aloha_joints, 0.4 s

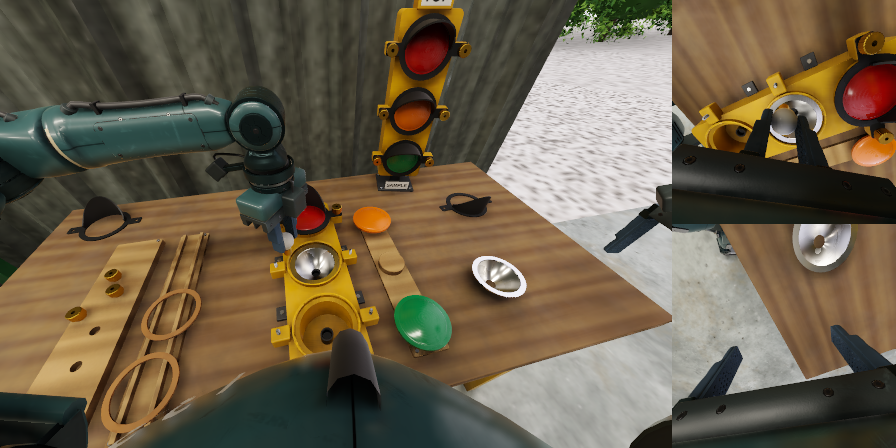R joints 129 95 -111 116 -85 107 -70, 319 -448 1021, -1 0 -100, 100 4 -1, 110. L joints 99 37 -89 115 100 -93 -34, 386 112 1000, -1 0 -100, 93 -37 -1, 29. Torso joints 375. Base. Head 3 44. Camera 111 4 1307, 72 4 -69, 5 -100 0
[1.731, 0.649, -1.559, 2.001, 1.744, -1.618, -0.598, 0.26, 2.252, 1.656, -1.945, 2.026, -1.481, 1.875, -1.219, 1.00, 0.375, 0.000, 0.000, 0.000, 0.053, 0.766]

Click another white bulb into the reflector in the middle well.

[1.693, 0.493, -1.610, 1.895, 1.687, -1.552, -0.557, 0.21, 2.254, 1.655, -1.942, 2.024, -1.477, 1.879, -1.219, 1.00, 0.373, 0.000, 0.000, 0.000, 0.053, 0.765]
